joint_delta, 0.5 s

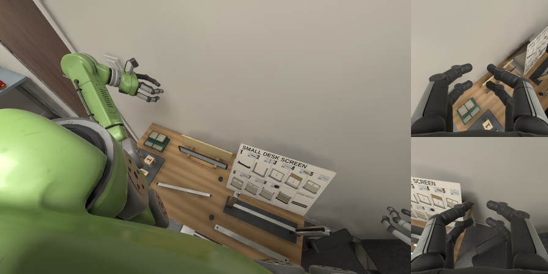R joints 72 -22 76 57 96 -126 62, 386 -518 1103, 74 20 -64, 26 -97 0, 25, tips 19 -21 146, 18 21 146, -18 20 147, -18 -21 146. L joints 53 -7 86 42 112 -145 79, 486 421 1210, 58 -49 -66, -65 -76 0, 26, tips 19 21 146, 18 -21 146, -18 -21 146, -18 21 146. Torso joints 833. Base. Camera 94 28 1665, 49 21 -85, 40 -92 0

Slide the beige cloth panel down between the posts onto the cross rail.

R500500500500501500500501t500501500i500499500m500500500r500500500 L405447419555424514359497t500499501i500501500m500501500r500499500 B500500500
